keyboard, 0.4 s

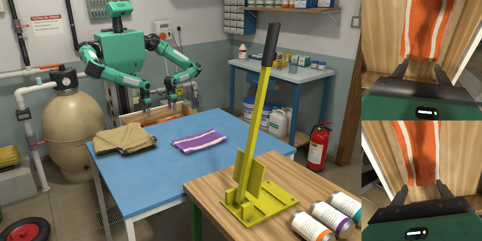R -282 778 1900, -1 100 1, 47 1 -88, 78. L -102 788 1991, 1 100 2, -48 -1 88, 72. Base. Camera 1586, -2 41 91, 100 5 0

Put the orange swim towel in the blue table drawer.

R> d12 f17 s24 i2 j1 x17 L> d9 f12 s34 i3 j2 x12
